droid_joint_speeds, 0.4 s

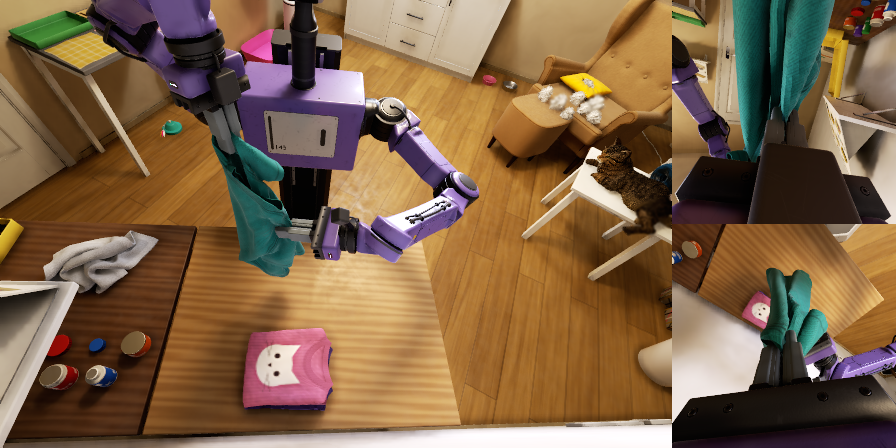R joints 158 21 62 71 13 -127 39, 438 -92 543, 14 14 -98, -78 63 -2, 7. L joints 77 42 117 97 -19 -68 143, 482 -11 363, -18 -96 -21, 98 -18 -4, 7. Torso joints 667. Base. Camera 817 48 883, -56 8 -82, -1 100 10

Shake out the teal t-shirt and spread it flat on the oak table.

[0.06, -0.03, -0.16, -0.01, 0.07, 0.12, 0.54, 0.93, 0.19, 0.24, -0.02, 0.15, -0.14, -0.05, 0.30, 0.94, 0.002, 0.000, 0.000, 0.000]
